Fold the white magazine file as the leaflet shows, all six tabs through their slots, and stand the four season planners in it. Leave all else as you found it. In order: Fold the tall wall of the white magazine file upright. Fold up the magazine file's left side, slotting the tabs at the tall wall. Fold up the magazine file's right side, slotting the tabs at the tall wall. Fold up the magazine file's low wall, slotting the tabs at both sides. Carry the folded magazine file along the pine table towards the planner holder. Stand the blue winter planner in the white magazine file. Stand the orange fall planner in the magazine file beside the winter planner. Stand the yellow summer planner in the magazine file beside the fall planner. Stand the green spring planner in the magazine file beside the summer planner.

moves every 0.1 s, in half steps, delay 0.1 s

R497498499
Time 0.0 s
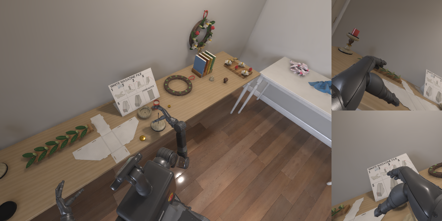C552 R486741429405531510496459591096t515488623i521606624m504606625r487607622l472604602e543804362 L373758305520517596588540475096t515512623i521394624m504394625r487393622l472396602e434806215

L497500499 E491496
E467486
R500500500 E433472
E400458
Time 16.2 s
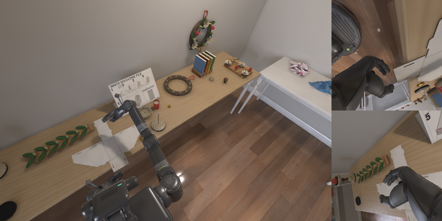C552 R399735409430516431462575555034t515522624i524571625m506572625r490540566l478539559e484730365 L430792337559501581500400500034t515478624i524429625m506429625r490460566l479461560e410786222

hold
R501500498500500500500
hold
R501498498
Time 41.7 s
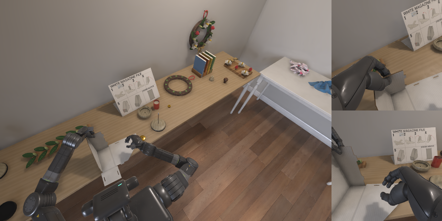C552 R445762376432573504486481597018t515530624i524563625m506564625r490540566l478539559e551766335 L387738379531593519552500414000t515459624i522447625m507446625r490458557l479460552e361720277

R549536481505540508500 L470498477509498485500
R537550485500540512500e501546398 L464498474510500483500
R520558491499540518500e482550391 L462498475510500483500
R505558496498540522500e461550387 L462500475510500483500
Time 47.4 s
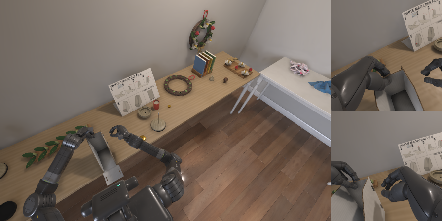C552 R419742385418557501483473595001t515539625i524555626m507554626r490540566l478539559e523767347 L388739379529594519552501415000t515459624i522446626m507447624r489457556l478458551e361720278

R559538430570460489500t501509497i499495498m499496498r500500499e640460477 L499512497
R544548438567458489500t502518493i498492497m499492496r500500497l501501498e617454477
R536556449566458491500t503526488i497488495m499488494
R530570458565460493500t502518493i498492497m500492496r500500497l501501497
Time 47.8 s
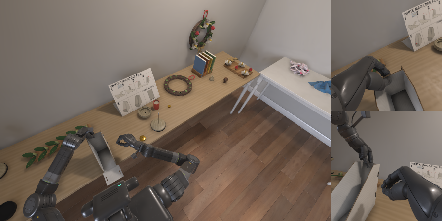C552 R431753371422562509453433557000t515545623i523551625m506551624r490540564l479540558e555758341 L388739379529594519552501415000t515459624i522446626m507447624r489457556l478458551e361720278

R529584459565462497500t501508497i499496498m500497498r500500497l501500497
R534598448559462503500t500501499i500499500m499500500l501500498
R539612428554462507500t500501499i500499500r500500497l500500498
R541612408553466520500i500499500m499500500r500501498l500500498
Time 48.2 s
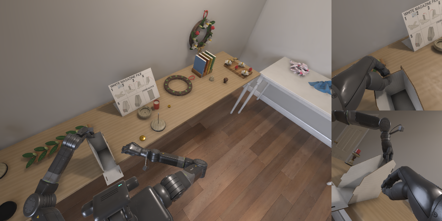C552 R438772361419557514444418511000t516544624i524552626m506551625r490540561l479540555e564759330 L388739379529594519552501415000t515459624i522446626m507447624r489457556l478458551e362720278

R542606392555472540500l500501499
R537590389557482556500e462580362
R527570397554496565500m500499500r500501501e438574383
R514554411548504564500l500500501e421562410
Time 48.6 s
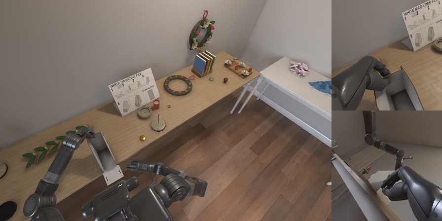C552 R446790339404519519476408469000t515543624i524552626m506552625r490541560l479541554e558774304 L388739379529594519552501415000t515459624i522447626m507447624r489457556l478458551e362720278

R504550428534508551500e422550436
R490552443523508535500
R471560459513506522500i499498499
R446552477507504511500
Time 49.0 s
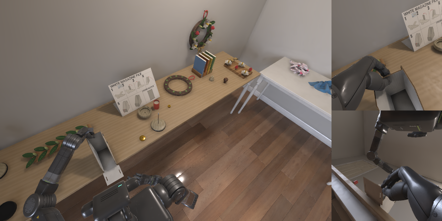C552 R445801326404488526498412452000t515543624i524552625m506551625r490541560l478541555e543782294 L388739379529594519552501415000t515459624i522446626m507447624r489457556l478458551e362720278

R421530499
R410512513500500500500t501503499m500499499e427516528
R420502520
R445490514
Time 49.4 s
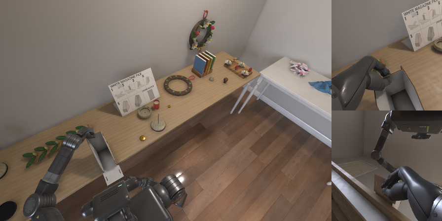C552 R429805328405486526500413451000t515543624i524552625m506551625r490541560l478541555e528786299 L388739379529594519552501415000t515459624i522446626m507447624r489457556l478458551e362720278

R474472505
R495454497499500497500
R504442493
R500430496499500497500
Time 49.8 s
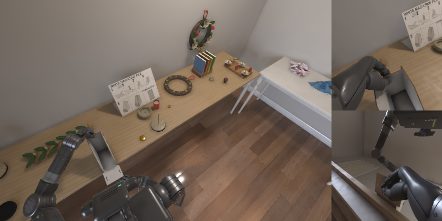C552 R426799328404487526498413452000t516543624i524552625m506551625r490541560l478541555e528786298 L388739379529594519552501415000t515459624i522446626m507447624r489457556l478458551e362720278

R492422505498500496500
R485422514
R479432523499500497500m500499500
R477444526499500497500
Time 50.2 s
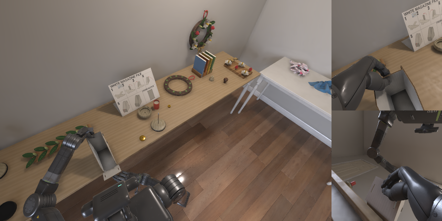C552 R424784329404490526497412453000t516543624i524552625m506551624r490541560l478541555e535785297 L388739379529594519552501415000t515459624i522446626m507446624r489457556l478458551e362720278

R475456529499500497500
R475466529499500497500
R478474529
R481482524
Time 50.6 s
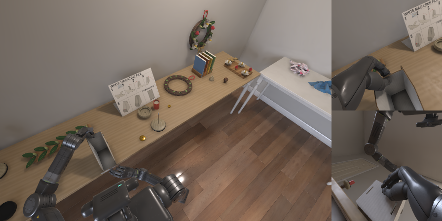C552 R419775336404492526495412453000t516543624i524552625m506550624r490541560l478541555e533785304 L388739379529594519552501415000t515459624i522446626m507447624r489457556l478458551e362720278

R485488521498502499500
R486492520
R488494516499500497500
R490496513
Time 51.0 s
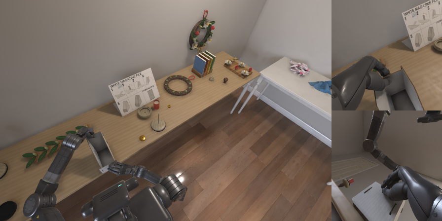C552 R416773339404493526494412454000t516543624i524552625m506550624r490541560l478541555e531785307 L388739379529594519552501415000t515459624i522446626m507446624r489457556l478458551e362720278

R492498509
Rt500504499
R495498509
R495498509
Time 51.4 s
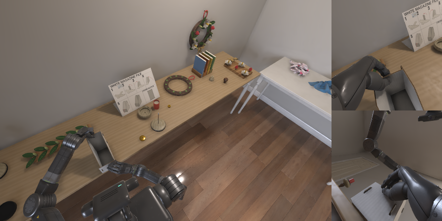C552 R415773340404494526493412454000t516543624i524552625m506550624r490541560l478541555e531785307 L388739379529594519552501415000t515458624i522446626m507446624r489457556l478458551e362720278

hold
hold
R504498498t501503499m500501501 L503508495t501480491i499514494m499510495
R515498490t500491502i501509503m501512504r500500501l501499501 L503504495t500492497i500505498m499504498
R534492486t500466503i504531504m501533505r500500502l500500502 L503498495t500501500i499500500m500499500
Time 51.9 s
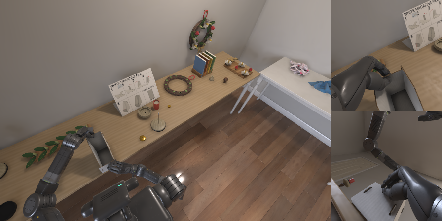C552 R415773340404494526493412454000t516543624i524552625m506550624r490541560l478541555e531785307 L387739379529594519553501415000t515458624i522446626m507446625r489457556l478458551e362720278

R554480488503502499500t500450500i503545500m501545502r500501503l500500502 L502490497i498498500
R572460501506506494500t500453497i501542496m500543498r499500503l500500502 L500472496t500501500i499498500m500498500
R577440516510512487500i497527495m499527496l500500502 L498454496t500501500i500497500m500498500e496470502
R566428538511520481500m499513497 L496436495t500505500i500495500m500495500r500500501l500500501
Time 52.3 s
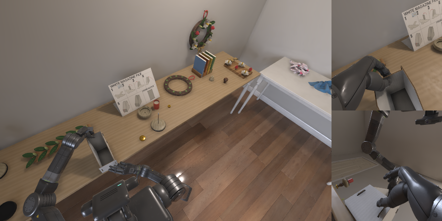C552 R427768340404496529489413452088t516495625i527598626m507598627r490542564l478540557e546780305 L388736379529594518552500415002t515461624i522444626m507444625r489457556l478458551e361717279

R546426558511526478500r500500501l500500501 L492430490t500512500i500490500m500490500r500502504l500502504
R520430575509530477500 L481444463508492495500t500511500i501492500m500490500r500501503l500501503
R500436584508530475500r500499501 L464468432513484489500m500494501r500502506l501502505
R488438589505532473500r500499501l501499501 L456486410515480486500i502498500r500500504l501500503
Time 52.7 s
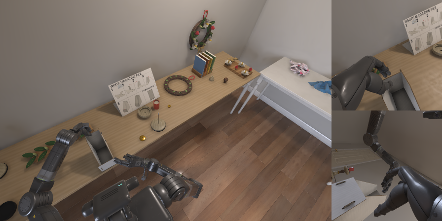C552 R436754353412508546467420450096t516487623i524606624m506606625r490541565l478540559e556773314 L385724375530593522555502417022t515471624i522435626m507434625r490458559l478460554e357714273

R482438587503532472500 L455486408517478484500r500500504l500500503
R469436582501530471500 L459486410515478483500r500500503l500500502
R453436570501524471500 L460486411515480483500e464518401
R438446537500514472500e451414636 L464488420513482487500l501500501
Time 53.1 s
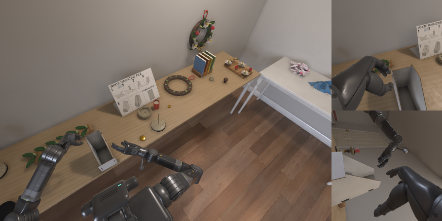C552 R431742371426524563442431458096t516487623i524606624m506606625r490540566l479539560e555760340 L376721357535586537568504427024t515473624i524434626m507433626r490459564l478460557e348719254

R427456509500504469500e431426615 L467488424513482487500r500500502l501500501
R415466482497496466500e410438595 L467488424513482487500
R407470465499490460500e387444583 L464486417515482486500r500501501
R402474450498486457500e368440575 L461486413515480486500l500501501
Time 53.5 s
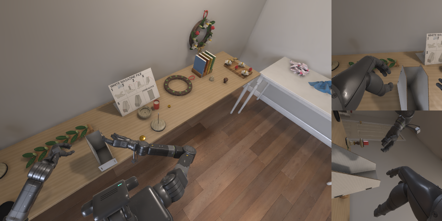C552 R416734373435540565427445460096t516487623i524606624m506606625r490540566l479539560e537747360 L369718342537578550577504437024t515473624i524434626m507433626r490459566l478460559e344721235

R399476443499484455500e360428565 L462488412515480486500
R420486447501484452500e374418550 L464486413515480486500
R458506454506486448500 L465486416515480486500
R497520466509488447500 L472488427512482488500l501500500
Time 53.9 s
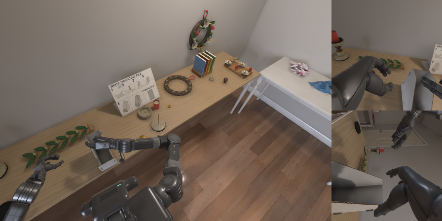C552 R398732363445560559417471452096t516487623i524606624m506606625r490540566l479539560e513732371 L361716325536568564586502449024t515473624i524434626m507433626r490460566l478461559e345720211

R523522481510492452500 L482490445508488491500
R526516495509494466500 L489492468506492494500
R516508500504498481500 L497496486
hold
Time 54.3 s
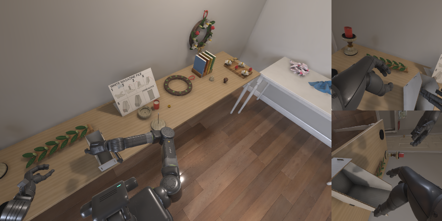C552 R402737359461569561415500447096t516487623i524606624m506606625r490540566l479539560e508723373 L357714315534562571590500457024t515473624i524434626m507433626r490460566l479461559e348716199

L502498501
hold
hold
hold
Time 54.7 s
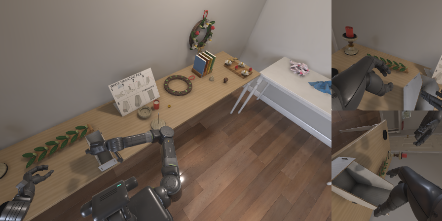C552 R402737359462570561415501447096t516487623i524606624m506606625r490540566l479539560e508723373 L356714315534562571590500456024t515473624i524434626m507433626r490460566l479461559e348716199

hold
L504496500
hold
L504498500
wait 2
R493506512500498500500
R484512523499496502500
R481518528
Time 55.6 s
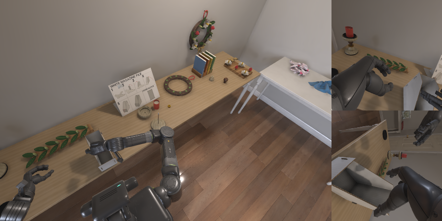C552 R401738361462570560416501446096t516487623i524606624m506606625r490540566l479539560e508724373 L357714315534562571590500456024t515473624i524434626m507433626r490460566l479461559e348716199

R484516526500498500500
R490516520
R492516516502498501500
R493516515
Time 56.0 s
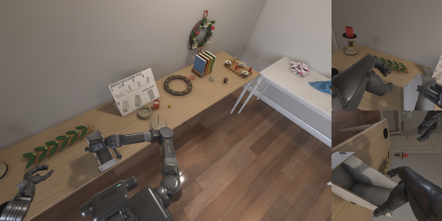C552 R397742365461570560417500445096t516487623i524606624m506606625r490540566l479539560e507725373 L357714315534562571590500456024t515473624i524434626m507433626r490460566l479461559e348716199

R493514515
R497508510
R500504504
Rt499501500
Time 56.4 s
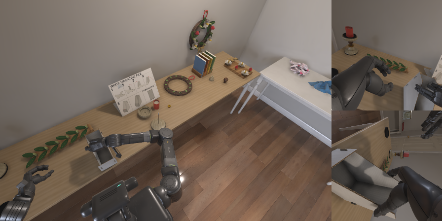C552 R396744368460570560417500444096t515487623i524606624m506606625r490540566l479539560e507726372 L357714315534562571590500456024t515473624i524434626m507433626r490460566l479461559e348716199

hold
hold
Rt500502501
hold
R503498502
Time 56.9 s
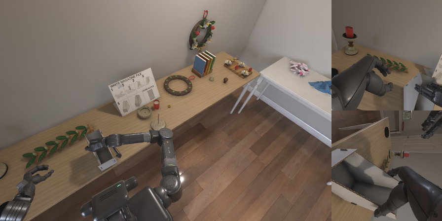C552 R396744368460570560417500444096t514487623i524606624m506606625r490540566l479539560e507727372 L357714315534562571590500456024t515473624i524434626m507433626r490460566l479461559e348716199

hold
R503498502t501503501i500498501
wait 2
Rm500497500
Rt501500500i500499500m500495500
hold
R502500501m500495500
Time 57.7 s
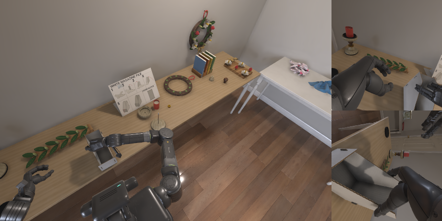C552 R396744368460570560417500444096t515487623i524606624m506603625r490540566l479539560e507726372 L357714315534562571590500456024t515473624i524434626m507433626r490460566l479461559e348716199

Rt500510503i500495502m500499500
Rt500518504i500491503m500495501r500500498l500500498
Rt500526505i499487504m500492501r500500497
Rt501525504i499485504m500490501l501500497
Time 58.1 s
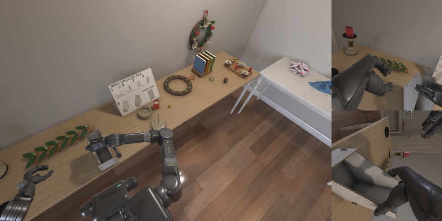C552 R396744368460570560417500444096t515490624i524606624m506601626r490540565l479539559e507727372 L357714315534562571590500456024t515473624i524434626m507433626r490460566l479461559e348716199

Rr500500497
Rr500500497l501501497
Rt501523503
Rr500500497l500500498
R502496501i499485503r500501497l500500498
R503474499
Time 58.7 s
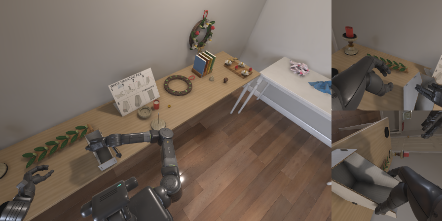C552 R396744368460570560417500444096t514492624i524605624m506600626r490540560l479540554e507726372 L357714315534562571590500456024t515473624i524434626m507433626r490460566l479461559e348716199

R508450495t501521503m500490500r500501498l500501498
R517434480
R528432465t501521503m500489500r500501498l500501498
R534436455
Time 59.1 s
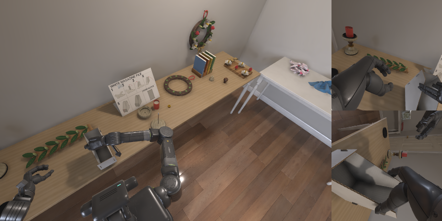C552 R398735366460570560417500444093t515493624i524602625m506601626r490541558l478541552e507721374 L357714315534562571590500456024t515473624i524434626m507433626r490460566l479461559e348716199

R537442454
R533454461i500489503r500501499l500501500
R524466472
R513480487
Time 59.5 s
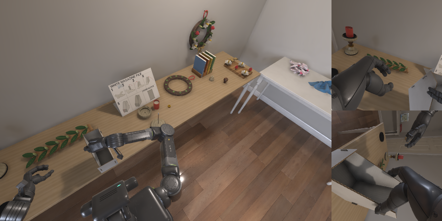C552 R404725357460569560417500444094t515493624i524603625m506600626r490542556l478542551e507716374 L357714315534562571590500456024t515473624i524434626m507433626r490460566l479461559e348716199

R506492494
hold
hold
hold
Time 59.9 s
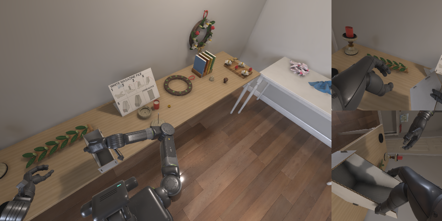C552 R405723356460570560417500444094t515493624i524603625m506600626r490542556l478542551e507716374 L357714315534562571590500456024t515473624i524434626m507433626r490460566l479461559e348716199

B500499500
B499497501
B498494502
L506496501 B497490503
B497486504
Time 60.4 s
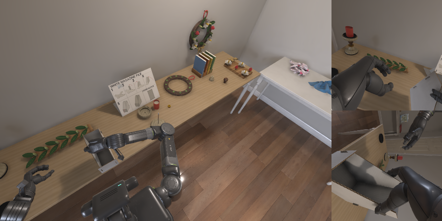C552 R405723356460570560417500444094t515493624i524603625m506600626r490542556l478542551e509716375 L358714315534562571590500457024t515473624i524434626m507433626r490460566l479461559e351716199

B496483505
B495479505
B494476506
B493473508
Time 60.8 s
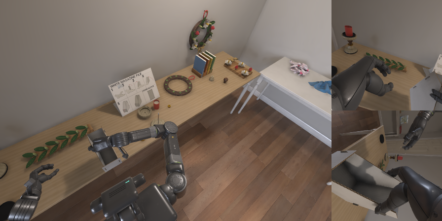C552 R412723359459570559418500443094t515493624i524603625m506600626r490542556l478542551e516716380 L365714317533562571591500458024t515473624i524434626m507433626r490460566l479461559e360716201

B493470509
B492466509
B491464510
B490461511
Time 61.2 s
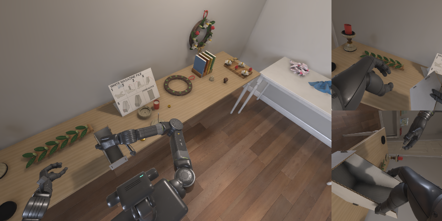C552 R420723362458570558419500441094t515493624i524603625m506600626r490542556l478542551e523716384 L374714319531562572592500460024t515473624i524434626m507433626r490460566l479461559e370716203

Rt500520503i498487503 B490458511
B489454512
B488451514
B488450514
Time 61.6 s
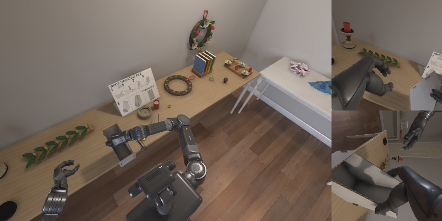C552 R436723368456570556422500438094t515492624i524603625m506600626r490542556l478542551e539716396 L391714323529562573593500464024t515473624i524434626m507433626r490460566l479461559e395716208

B487448514
B486445515
B486441517
B486440517
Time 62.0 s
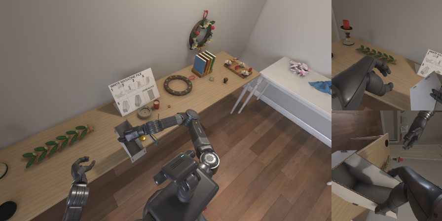C552 R453723375453570554425500434094t515492624i524603625m506600626r490542556l478542551e555716408 L411714329525562575595500468024t515473624i524434626m507433626r490460566l479461559e420716214

B485437517
B485437517
B485435518
B484433519
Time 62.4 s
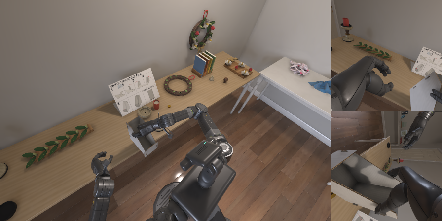C552 R473723386450570552428500431094t515492624i524603625m506600626r490542556l478542551e573716424 L433714337521562576596500473024t515473624i524434626m507433626r490460566l479461559e448716222

B483431519
B484431519
B483428520
B483428520
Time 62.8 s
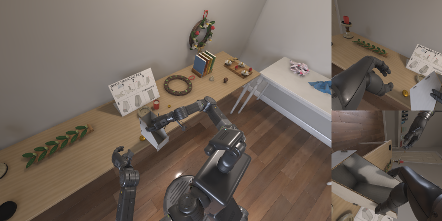C552 R493723398447570549432500426094t515492624i524603625m506600626r490542556l478542551e591716442 L456714347517562577598500479024t515473624i524434626m507433626r490460566l479461559e479716233

B483427520
B483426520
B483427520
B482426521
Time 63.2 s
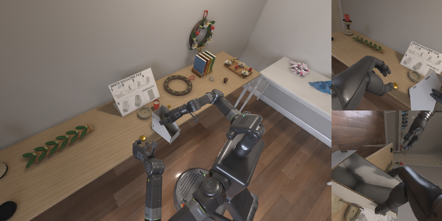C552 R512723410445570546436500423094t515492624i524603625m506600626r490542556l478542551e605716457 L478714357513562578599500484024t515473624i524434626m507433626r490460566l479461559e502716244

B482425521
B482426520
B483426520
B483426521
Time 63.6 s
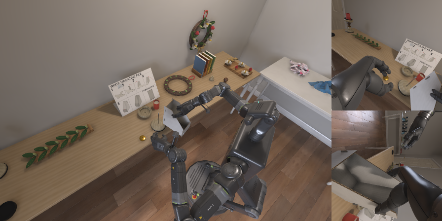C552 R533723426442570542441500419094t515492624i524603625m506600626r490542556l478542551e623716478 L502714371508562578600500490024t515473624i524434626m507433626r490460566l479461559e534716259

B483426521
B482426520
B483428520
B483429520
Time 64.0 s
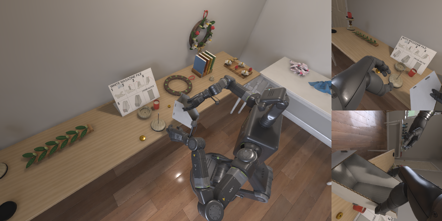C552 R554723444439570538447500415094t515492624i524603625m506600626r490542556l478542551e642716506 L528714387502562579600500497024t515473624i524434626m507433626r490460566l479461559e571716280

B484430519
B484431519
B484432519
B484434519
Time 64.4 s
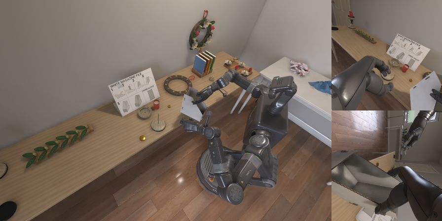C552 R570723459437570535451500413094t515492624i524603625m506600626r490542556l478542551e652716522 L546714401498562579600500502024t515473624i524434626m507433626r490460566l479461559e591716294

B484436517
B485437517
B486439517
B486442516
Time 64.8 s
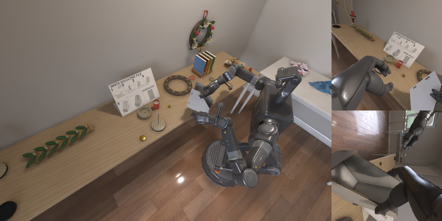C552 R587723478435569531457500410094t515492624i524603625m506600626r490542556l478542551e667716548 L567714418493562578600500509024t515473624i524434626m507433626r490460566l479461559e621716316

Rt499520503 B486445515
B487447515
B488449514
B488451513
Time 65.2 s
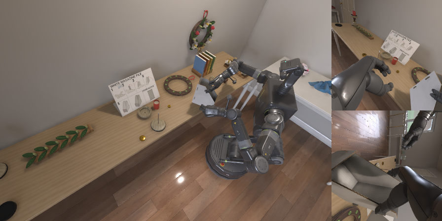C552 R599723492434570528461500408094t514492624i524603625m506600626r490542556l478542551e676716566 L582714432490562578599500513024t515473624i524434626m507433626r490460566l479461559e640716332

B489454513
B490457512
B490460511
B490462511
